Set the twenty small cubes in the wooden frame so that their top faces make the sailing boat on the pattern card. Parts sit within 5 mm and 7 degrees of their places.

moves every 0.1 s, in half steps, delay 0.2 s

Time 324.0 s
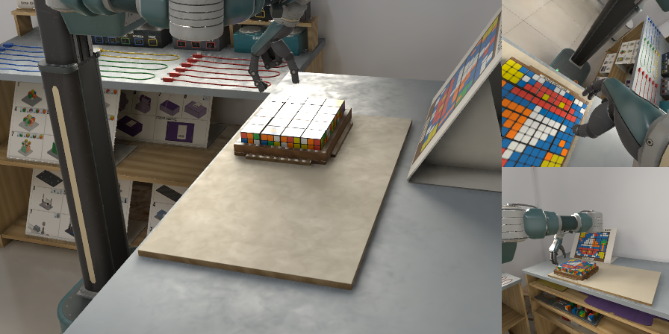C527 R506635620525596489412527539070t515505625i524590626m506590626r490540566l478539560e469577556

R480472465505566507500
R479468463507566506500
R480470465506566504500e439490446
R480470465506568504500e434486450
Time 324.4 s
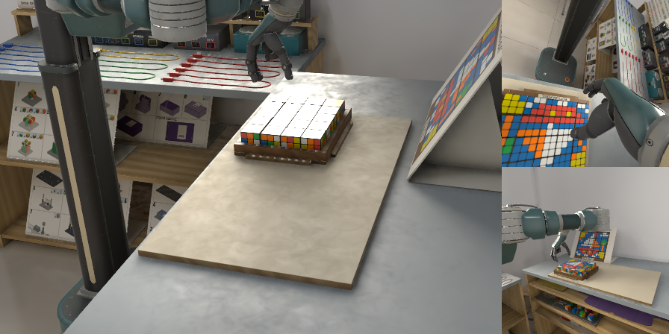C527 R502629613516597484433523571081t515499625i524594625m506594625r490540566l478539560e460575547

R479470463508568503500e428488451
R481470460507566502500e422488453
R481470462506566500500
R479470463509566501500
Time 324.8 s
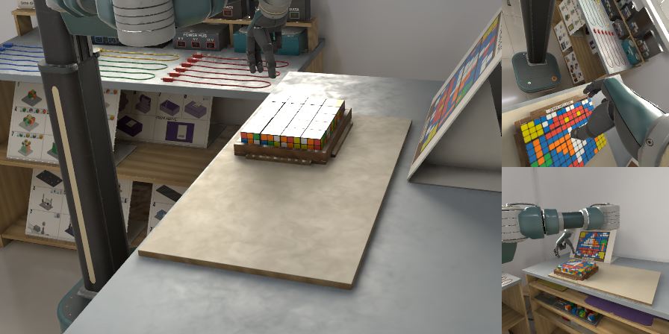C527 R498623606505598483472517594081t515499625i524595625m506594625r490540566l478539560e447572537

R479468463508566499500
R479470461508568499500
R478468464507568497500e412488476
R477468462507566497500e409488479
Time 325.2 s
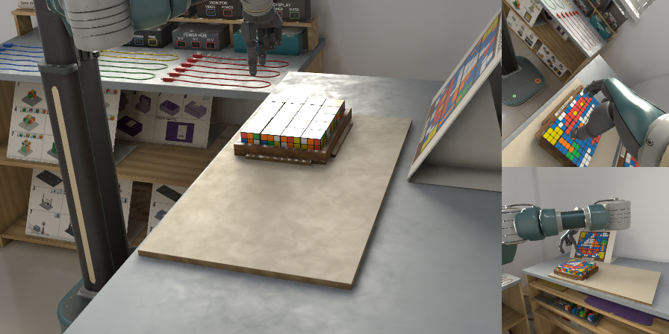C527 R493617597498599489523511597081t515499625i524595625m506594625r490540566l478539560e426570527

R477470462505566496500e411488485
R478472464505566496500e415494490
R478470466504562494500
R482472469504556494500
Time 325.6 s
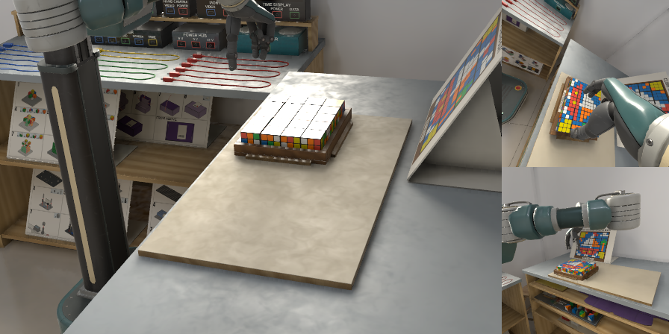C527 R489611590496600495560506580081t515499625i524595625m506594625r490540566l478539560e413568525

R484478476502548495500
R489484483501536497500
R492490490501522497500
R496494495500512500500
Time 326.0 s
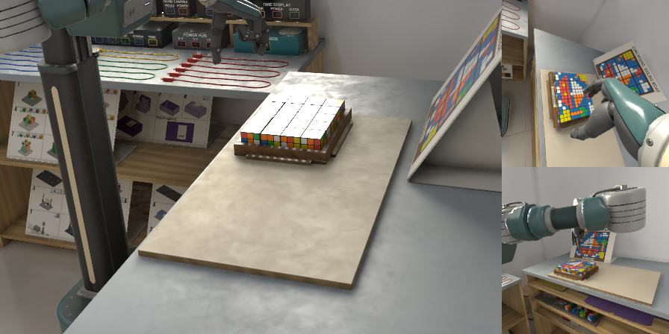C527 R485606583499600499587501550081t515499625i524595625m506594625r490540566l478539560e399568524

hold
R499498503
R497500503500500500500
hold
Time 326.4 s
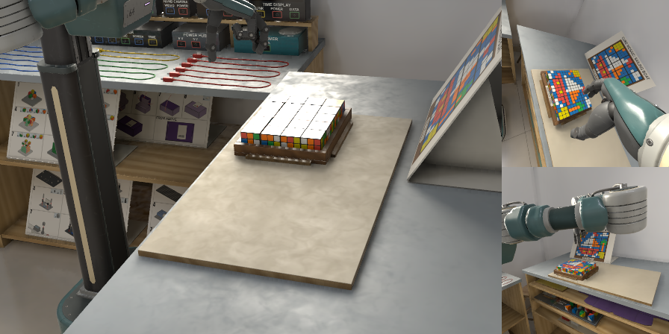C527 R484605581500600500592500540081t515499625i524595625m506594625r490540566l478539560e397568524

hold
hold
hold
hold
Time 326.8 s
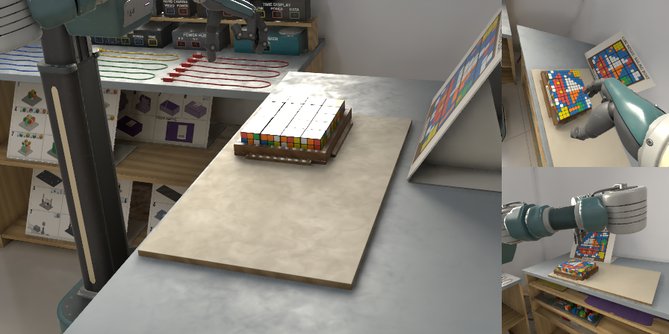C527 R484605581500600500592500540081t515499625i524595625m506594625r490540566l478539560e396568524

hold
hold
hold
hold
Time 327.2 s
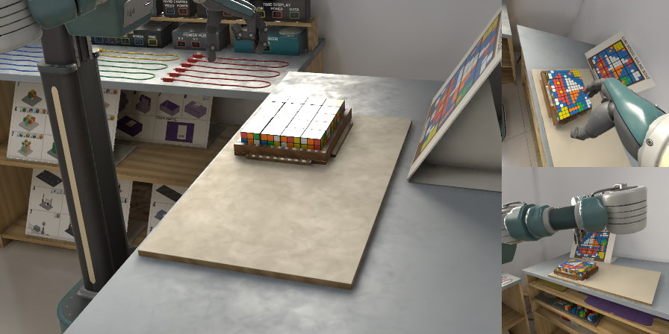C527 R484605581500600500592500540081t515499625i524595625m506594625r490540566l478539560e397568524

hold
hold
hold
hold
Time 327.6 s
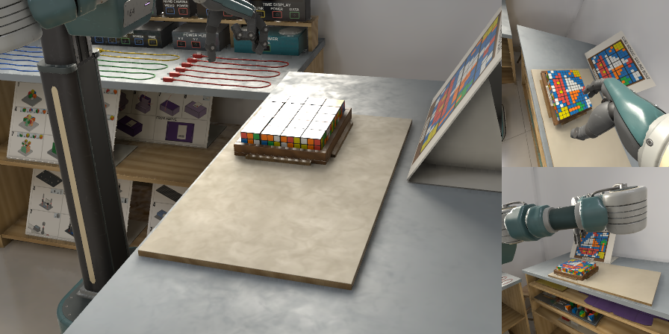C527 R484605581500600500592500540081t515499625i524595625m506594625r490540566l478539560e397568524

done
